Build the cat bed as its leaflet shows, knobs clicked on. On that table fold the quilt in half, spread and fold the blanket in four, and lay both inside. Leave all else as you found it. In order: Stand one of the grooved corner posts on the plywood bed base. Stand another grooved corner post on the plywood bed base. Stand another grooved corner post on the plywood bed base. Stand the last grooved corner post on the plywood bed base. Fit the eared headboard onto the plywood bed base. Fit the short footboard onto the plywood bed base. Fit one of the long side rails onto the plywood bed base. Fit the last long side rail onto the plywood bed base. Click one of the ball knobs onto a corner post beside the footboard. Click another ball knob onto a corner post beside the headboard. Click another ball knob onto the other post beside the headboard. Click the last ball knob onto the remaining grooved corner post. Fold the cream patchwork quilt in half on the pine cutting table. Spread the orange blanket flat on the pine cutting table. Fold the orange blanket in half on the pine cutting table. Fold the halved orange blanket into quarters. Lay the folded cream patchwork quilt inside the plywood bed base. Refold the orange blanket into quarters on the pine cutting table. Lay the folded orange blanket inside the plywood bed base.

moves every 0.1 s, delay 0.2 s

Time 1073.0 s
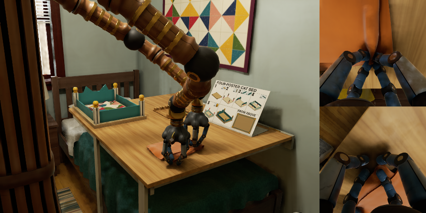C517 R522654546500600501448499585031t500475679i525500679m500525679r475500679e531528458 L551649585500600500523500597004t500512679i516498680m500488679r493500680e468517600

hold
L501499501
L504499502
L504500503
L504500503
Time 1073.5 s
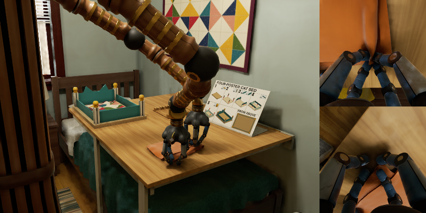C517 R522654546500600501448499585031t500475679i525500679m500526679r475500679e531527458 L552648585500600500523500597004t500512679i516498680m500488679r493500680e469517598

L504500503
Rm501509505 L504500503
L504499503
L504499503
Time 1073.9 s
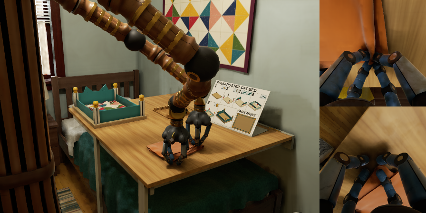C517 R522654546500600501448499585032t500475679i525500679m499526679r475500679e531527458 L554648586499600500523501597004t500511679i516497680m500488679r493500680e469518594

L503500503
Rm503509504 L501500503
hold
Rm504508503
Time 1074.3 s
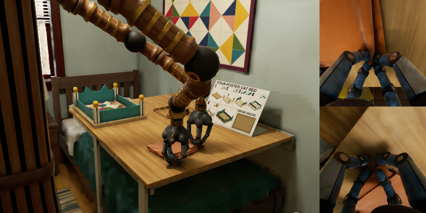C517 R522653546500600501448499585032t500475679i525500679m498526680r475500679e531527458 L555648586499600499523501597004t500511679i516497680m500488679r493500680e470519591

Rm505508503 Lt500475483i462503472m500536472r536500471
L499500502t500485488i473503481m500525481r524500480
Rm506508503 L498501501t500506499i495503493m500500495r496500497
Lt500515500i511503498m500483500r480500500
Rm506507503 Lt500515501i514503500m500481501r476500502
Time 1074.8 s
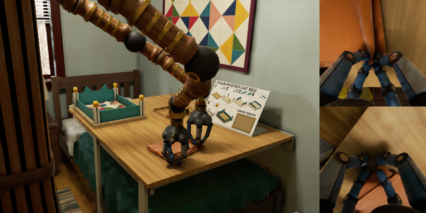C517 R522653546500600501448499585032t500475679i525500679m498526679r475500679e531527458 L555649586499600499523501597005t500513678i517498679m500488678r492500678e470519592

L501499501t500516500i514503501m501480502r479500501
Rm506507503 L501500500t500507500i507500501m500492501r491500500
L502500499t500502501i501500501m500499501
Rm506507503 L502500499
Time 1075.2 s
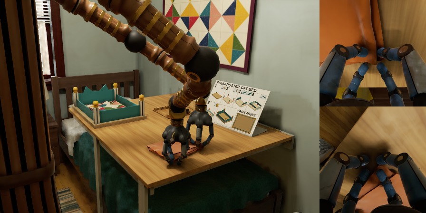C517 R522654546500600501448499585032t500475679i525500679m499526679r475500679e532527458 L556649587500600500523500597044t500532678i531501678m500468678r470500679e470519590

L502500500t500498500i499500500m500502500
L501500500
Rm506506503 L500500499e502502477
L499499500e502503477
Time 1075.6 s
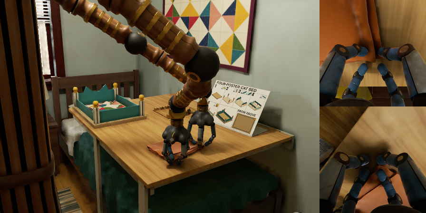C517 R522654546500600501448499585032t500475679i525500679m500526679r475500679e531527458 L558649587500600500523501597040t500530679i530500679m500470679r470500679e471521581

Le501502484
hold
hold
hold
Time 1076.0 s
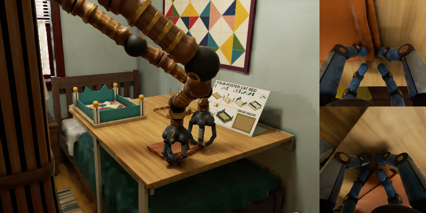C517 R522654546500600501448499585032t500475679i525500679m500526679r475500679e532528458 L559649587500600500523500597040t500530679i530500679m500470679r470500679e471522574

hold
L496497502500499500500e500492527
Rm505506503 L492495504500498500500e497487553
Rm505505502 L486492508500496499500e493484563
L480491511500495499500
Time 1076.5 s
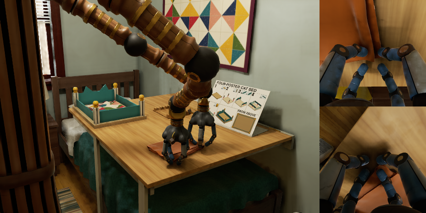C517 R522653546500600501448499585032t500475679i525500679m500526679r475500679e531528458 L558648587500600500522500597040t500530679i530500679m500470679r470500679e471519586

Rm504505502 L477488514499494500500
L474486515499493500500
L472485517499492500500
L471485518499491501500e483482540
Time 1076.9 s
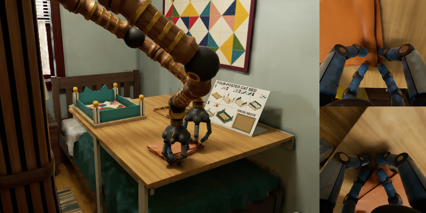C517 R522654546500600501448499585031t500475679i525500679m501525678r475500679e531528458 L550644593501600501514499599040t500530679i530500679m500470679r470500679e465512612

Rm503506503 L470486516499491501500e484483535
L468489514499491501500e481486533
L466493511498489501500e478491530
L465497507496487500500e474494529
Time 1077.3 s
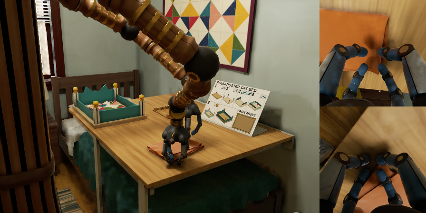C517 R522654546500600501448499585032t500475679i525500679m501526679r475500679e531528458 L537638600501600500501500600040t500530679i530500679m500470679r470500679e457504630

L464500503494486499500e471498528
Rm503506503 L464502501494486499500e468501526
L464504500494487499500e468503523
L464505499494487499500e467503521
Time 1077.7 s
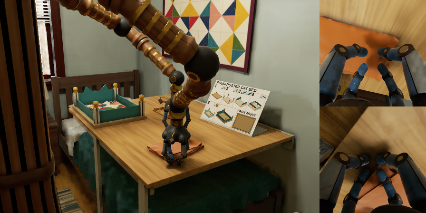C517 R522654546500600501448499585031t500475679i525500679m501526679r475500679e531528458 L522636603503600495481506598040t500530679i530500679m500470679r470500679e444503644

L464505498494486498500e465504520
Rm502506504 L463505498494486498500
L464505497495488499500
L466506495495489499500
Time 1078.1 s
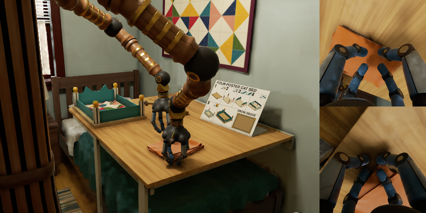C517 R522654546500600501448499585031t500475679i525500679m501525679r475500679e531528458 L506638603508599487461515591040t500530679i530500679m500470679r470500679e427505653

L470507493496492499500
L473509490e483505504
L479509488
Rm503508503 L486507490
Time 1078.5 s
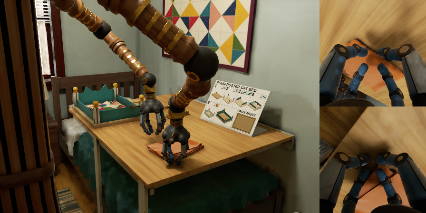C517 R522653546500600501448499585030t500475679i525500679m500525679r475500679e531528458 L492640601512598482449521583040t500530679i530500679m500470679r470500679e414509657

L491504493
hold
L498501499
Rm502508503
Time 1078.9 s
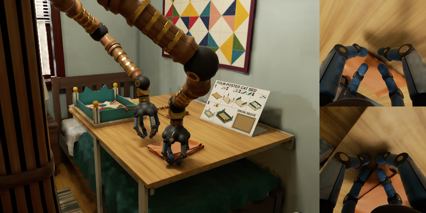C517 R522654546500600501448499585031t500475679i525500679m500525679r475500679e531527458 L487643597512598482449521583040t500530679i530500679m500470679r470500679e412510657

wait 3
L500501499
hold
L500501499
hold
hold
L500501500500497501500
Rm502508504 L500502500501495501500
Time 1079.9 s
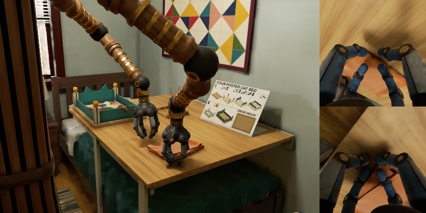C517 R522654546500600501448499585031t500475679i525500679m500525679r475500679e531528459 L487643597511598482449521583040t500530679i530500679m500470679r470500679e412510657

L501503499501492502500
L502504499501489502500
L503504500502487502500
L502504500502486503500
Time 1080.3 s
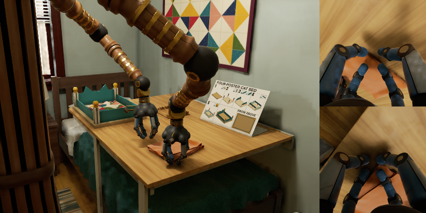C517 R522654546500600501448499585031t500475679i525500679m500525679r475500679e531527458 L487644597510598484440519578040t500530679i530500679m500470679r470500679e412513656

L503505499501485503500
L503505499502485503500e504508494
L502505499502485503500e505507494
L503504500502485503500
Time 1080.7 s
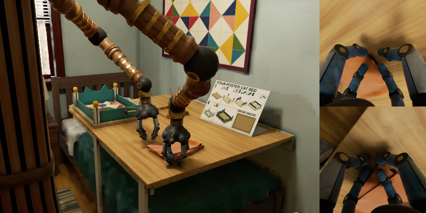C517 R522654546500600501448499585031t500475679i525500679m500525679r475500679e531528458 L489645598509599489424514563040t500530679i530500679m500470679r470500679e411518653

L503505500502485503500
L503505499501485503500
L503504500501485503500
L502505500502485503500
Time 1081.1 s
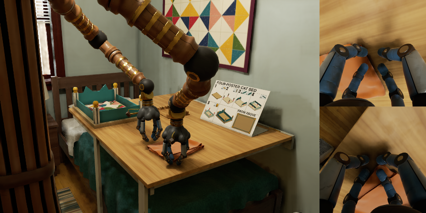C517 R522654546500600501448499585031t500475679i525500679m500525679r475500679e531528458 L490647598506600493411509544040t500530679i530500679m500470679r470500679e412523650

L503504500502486503500
Rm502509504 L502504499502489502500
L502503499501492501500
L501502500501494501500
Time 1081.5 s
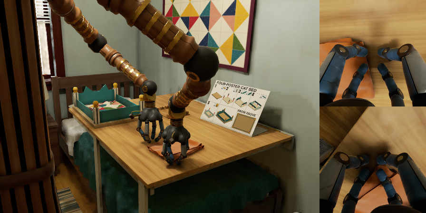C517 R522654546500600501448499585031t500475679i525500679m500525679r475500679e531527458 L491649598503600496403504523040t500530679i530500679m500470679r470500679e412527646

hold
L499501499500499500500
hold
hold
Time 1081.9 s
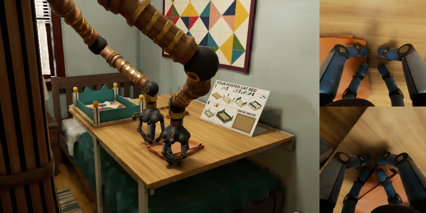C517 R522654546500600501448499585031t500475679i525500679m500526679r475500679e531527458 L492649598502600497401502516040t500530679i530500679m500470679r470500679e412528645

L498501501501500501500
L496502503502500501500e506495502
L494503504503501502500
L493504505504501502500
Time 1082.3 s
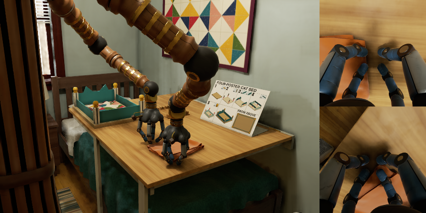C517 R522654546500600501448499585031t500475679i525500679m500526679r475500679e531528458 L491650598501600498401501516040t500530679i530500679m500470679r470500679e413528645

L494507503503500502500
Rm501509504 L496509501502500501500
L498508499
L500506499
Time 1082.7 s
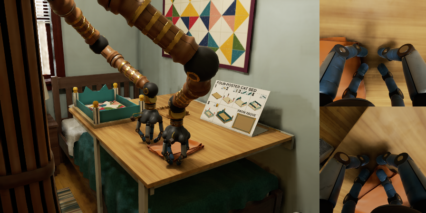C517 R522654546500600501448499585031t500475679i525500679m500526679r475500679e531528458 L489652600498600503401498516040t500530679i530500679m500470679r470500679e415528645

L500504499
hold
hold
hold
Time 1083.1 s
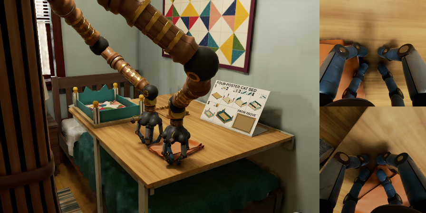C517 R522654546500600501448499585031t500475679i525500679m500526679r475500679e531528458 L489654600498600503401498517040t500530679i530500679m500470679r470500679e415529644

Rm502509504
L500500499500499500500
L501500497
L501500496500498500500
L502501496500498500500
L502501496500498500500
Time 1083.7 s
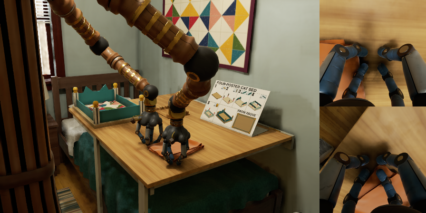C517 R522654546500600501448499585031t500475679i525500679m500526679r475500679e531528458 L489654599498600503401498515040t500530679i530500679m500470679r470500679e415529643

L501500496500498500500
L501500495500498500500
L502501495500498500500
L502501496500498500500
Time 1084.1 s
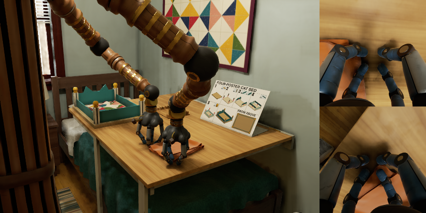C517 R522654546500600501448499585031t500475679i525500679m500526679r475500679e531528458 L490654598498600503401497512040t500530679i530500679m500470679r470500679e416530642

L502501496500498500500
L501501496500498500500
L501500497
L501500498500499499500
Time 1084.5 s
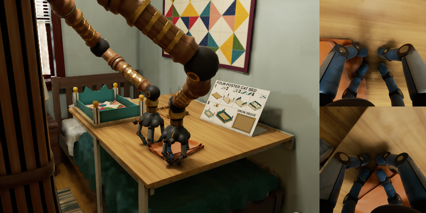C517 R522654546500600501448499585031t500475679i525500679m500526679r475500679e531528458 L491654596497600503400497509040t500530679i530500679m500470679r470500679e417531641

hold
hold
L499498499
L500495498
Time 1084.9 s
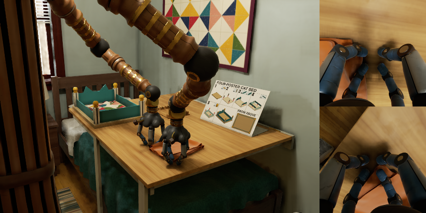C517 R522654546500600501448499585031t500475679i525500679m500526679r475500679e531528458 L492654595498600503400498507039t500530679i530500679m500470679r470500679e416532641

L502494496
L503495494
L504496492
L505498491
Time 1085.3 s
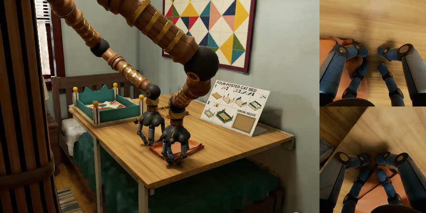C517 R522654546500600501448499585031t500475679i525500679m500526679r475500679e531528458 L492651594498600503400498507039t500530679i530500679m500470679r470500679e417531641

L506499489e512498496
R499504499 L506500489
R499501499 L507501489
R498496499 L507501488
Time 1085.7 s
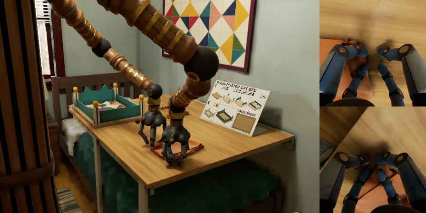C517 R522654546500600501448499585031t500475679i525500679m500526679r475500679e531527458 L495650590498600503400498508039t500530679i530500679m500470679r470500679e421531639

R499490499 L506501488
R500484497e509487497 L506501489
R502480491m500499500 L507500488
R503479485m499494497 L506500488
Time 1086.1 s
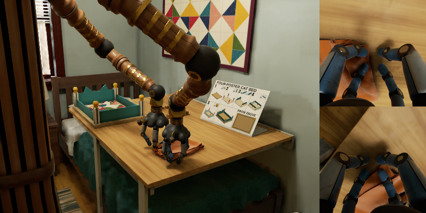C517 R522650546500600500448500585039t500475679i525500679m502533682r475500679e533525457 L498651585498600503400498507039t500530679i530500678m500471679r470500679e424532635

R504481481m498492497 L506501489
R505484480m499494497 L507501489m501499500
R505486481 L508500489
R504489482 L508501489e513498492
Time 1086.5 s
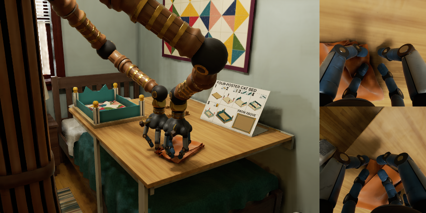C517 R524641539500600501448500585034t500475679i525500679m500528680r475500679e537519448 L501650580498600503400498507039t500530679i530500678m500471679r470500679e428534632

R504491483 L507501490
R503492484 L507500489
R502492484 L507501489
R503493484 L507501490m500499501
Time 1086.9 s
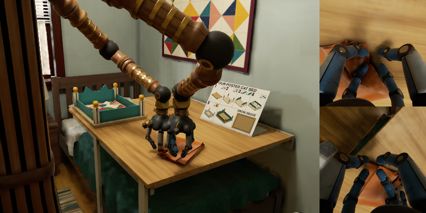C517 R526636531500600501448500585032t500475679i525500679m500526679r475500679e538514440 L505650575498600503400498507039t500530679i530500678m500470679r470500679e432534628

R502495485 L507500490
R502496486 L507500489
R500497487 L506501490
R500498488e503491492 L506501490
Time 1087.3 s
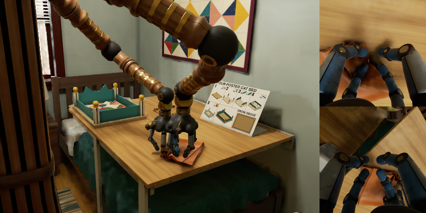C517 R527633524500600500448500585032t500475679i525500679m500526679r475500679e538511433 L509650570498600503400498507040t500530679i530500678m500470679r470500679e436535624

R499499489 L506500491
R499500490 L505501493
R499501494 L502501497
hold
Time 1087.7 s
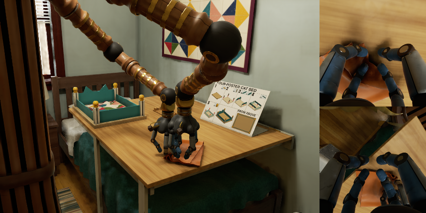C517 R527632518500600500448500585032t500475679i525500679m500526679r475500679e538509429 L512650566498600503400498507040t500530679i530500678m500470679r470500679e439535620

L499500500
Lm500500499e505495501
hold
hold
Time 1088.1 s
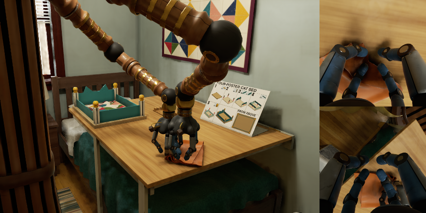C517 R527632517500600500448500585032t500475679i525500679m500526679r475500679e538509429 L512650565498600503400498507040t500530679i530500678m500470679r470500679e439535620

hold
hold
R499500500 Lm501499501
L498500501
hold
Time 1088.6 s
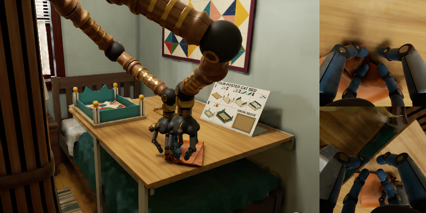C517 R528632517500600500448500585032t500475679i525500679m500526679r475500679e538509429 L512650565498600503400498507039t500530679i530500678m500470678r470500679e440534620

hold
hold
L497501501
L496502501
L495502502
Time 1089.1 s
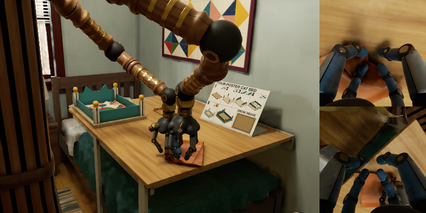C517 R528632517500600500448500585032t500475679i525500679m500526679r475500679e538509429 L512650565498600503400498507040t500530679i530500678m501470679r470500679e439534621

L494502503m499500500
L493502504
L492502505
L492502505
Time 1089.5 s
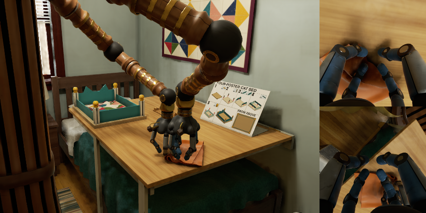C517 R528632517500600500448500585032t500475679i525500679m500526679r475500679e538509429 L510651566498600503400498507040t500530679i530500678m500470679r470500679e438535622

L492502504
L492502504
L492502504
L492502505
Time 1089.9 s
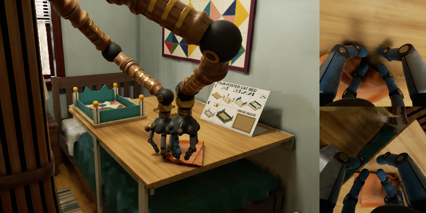C517 R528632517500600500448500585032t500475679i525500679m500526679r475500679e538509429 L507652568498600503400498507040t500530679i530500678m500470679r470500679e435535624

L492501505
L492501504
L493502503
L495502503
